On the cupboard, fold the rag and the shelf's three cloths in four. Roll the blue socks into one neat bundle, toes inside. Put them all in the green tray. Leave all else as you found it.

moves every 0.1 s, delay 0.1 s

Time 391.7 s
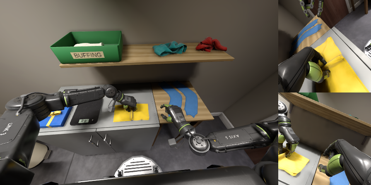C548 R533617321464573559494435576017t515524624i515569625m506543574r490540566l478539559e622569275 L485642335502600500400502494008t516469623i516435625m507456568r490459561l478460555e401572296

L498502498t500507501i500495501m500500502r500500502
Lt500507501m500500502r500500502l500500501
Lt500504501i500499501m500500502r500500502
Lm500500502
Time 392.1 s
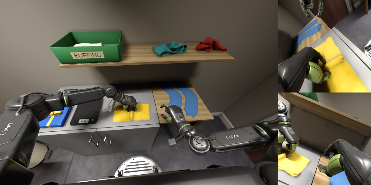C548 R533617321464573559494435576017t515524624i515569625m506543574r490540566l478539559e622569275 L485642334502600500400502494015t515474624i515431625m506456572r490459564l478460558e401572296

Lt500498500i500502500r500501501l501501501
Lt501492498i501507498m500501499r500501499l501501500
Lt501487497i501512497m500500497r500500497l500500498
Lm500500497l501500497
Lm500500497r500500497
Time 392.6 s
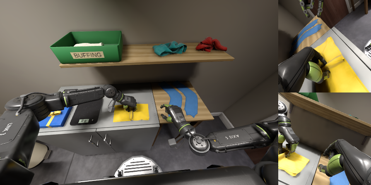C548 R533617321464573559494435576017t515524624i515569625m506543574r490540566l478539559e622569275 L485642334502600500400502494006t515468623i516438624m506456572r490460564l479461558e401572296

L499501499t500496499i500504499m500500497r500500497l501499498
L499502499m500500497l500500498
Lt500496500m500500497r500500497l500500498
Lt500498500i500501500m500500497l500500498
Lt500499501i500500501m500500497r500499497l500499498
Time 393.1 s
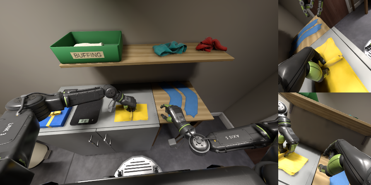C548 R533617321464573559494435576017t515524624i515569625m506543574r490540566l478539559e622569275 L485642334502600500400502494000t516462622i516444623m506456567r490460560l479460554e401572296

Lt500496499i500504499m500500497l500499498
L499503499m500499498
Lt501494499i501505499r499499499l500499499
Lm500499499
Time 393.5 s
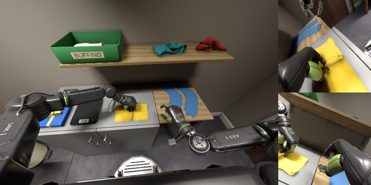C548 R533617321464573559494435576017t515524624i515569625m506543574r490540566l478539559e622569275 L485642334502600500400502494000t516462622i516444623m507456563r491459557l479459552e401572296

L498502498r499499499
Li501506498r500499499
Lt500494498
hold
hold
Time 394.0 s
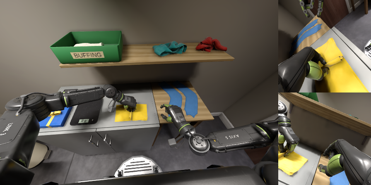C548 R533617321464573559494435576017t515524624i515569625m506543574r490540566l478539559e622569275 L485642334502600500400502494000t516460623i517444624m507455562r490457556l478458551e401572296

Li501506498
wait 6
L499501499
L498500499
L499497499
L499494499
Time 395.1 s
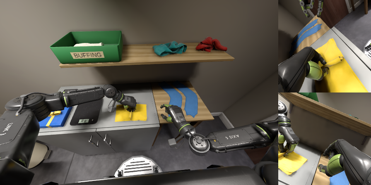C548 R533617321464573559494435576017t515524624i515569625m506543574r490540566l478539559e622569275 L485642334502600500400502494000t516460622i517445623m507455562r490457556l478458551e401572296

L499491499
L499489498500499500500
L499489499
L499490499
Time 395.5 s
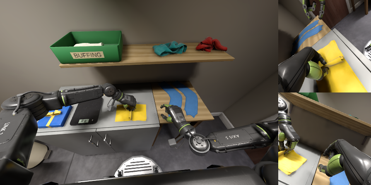C548 R533617321464573559494435576017t515524624i515569625m506543574r490540566l478539559e622569275 L485638334502600500400502493000t516460623i517445623m507455562r490457556l478458551e400570295

L500489499
L500488499
L499486499
L499485499
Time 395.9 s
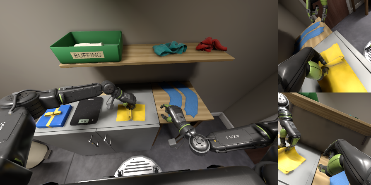C548 R533617321464573559494435576017t515524624i515569625m506543574r490540566l478539559e622569275 L485634334502600500400502494000t516460623i517445623m507455562r490457556l478458551e400568295

L499484499
L499482499
L498481499
L498482499500500501500e498486501
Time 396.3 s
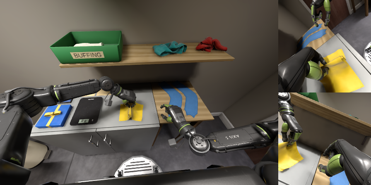C548 R533617321464573559494435576017t515524624i515569625m506543574r490540566l478539559e622569275 L485627334502600500400502493000t516460623i517445623m507455562r490457556l478458551e398565295

L499482500
L500482499
L499482499
L498483499500500501500
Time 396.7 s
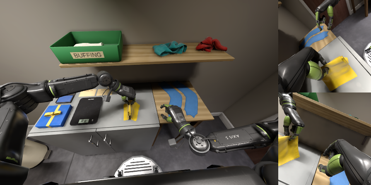C548 R533617321464573559494435576017t515524624i515569625m506543574r490540566l478539559e622569275 L485620334501600500400501494000t516460623i517445623m507455562r490457556l478458551e398560296

L499484499
L499486499
L499488500
L499490500
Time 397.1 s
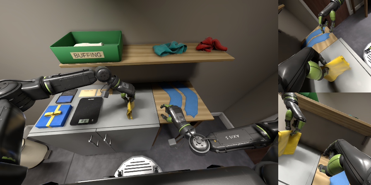C548 R533617321464573559494435576017t515524624i515569625m506543574r490540566l478539559e622569275 L484613334500600500400500494000t516460623i517445623m507455562r490457556l478458551e397556296

L499493499
L499496499
L499497499
hold
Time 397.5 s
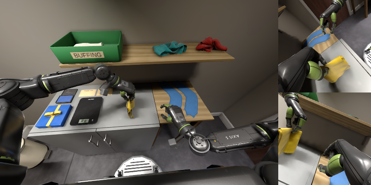C548 R533617321464573559494435576017t515524624i515569625m506543574r490540566l478539559e622569275 L484610334500600500400500494000t516460623i517445623m507455562r490457556l478458551e397555296

hold
hold
hold
hold
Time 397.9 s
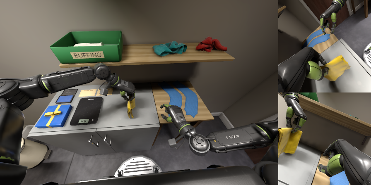C548 R533617321464573559494435576017t515524624i515569625m506543574r490540566l478539559e622569275 L484610334500600500400500494000t516460623i517445623m507455562r490457556l478458551e397555296

hold
hold
hold
hold
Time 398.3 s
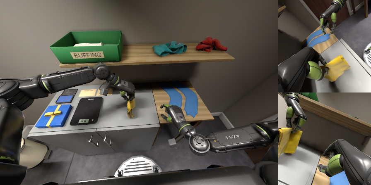C548 R533617321464573559494435576017t515524624i515569625m506543574r490540566l478539559e622569275 L484610334500600500400500494000t516460623i517445623m507455562r490457556l478458551e397555296

hold
hold
hold
hold
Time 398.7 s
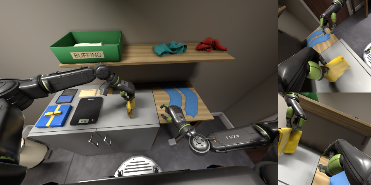C548 R533617321464573559494435576017t515524624i515569625m506543574r490540566l478539559e622569275 L484610334500600500400500494000t516460623i517445623m507455562r490457556l478458551e397555296

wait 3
L499499498500498500500
L498498497499496500500
L497497496499493500500
L496496495499490499500
L496495493498487499500
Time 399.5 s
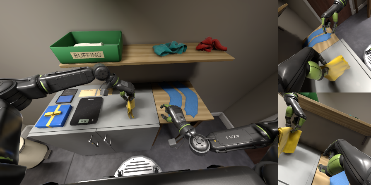C548 R533617321464573559494435576017t515524624i515569625m506543574r490540566l478539559e622569275 L483610334500600499401500487000t516460623i517445623m507455562r490457556l478458551e396554295

L495495493498485499500e491491493
L494495493498484499500e489489491
L494495492498483499500e491490492
L494495491498483499500e490492491
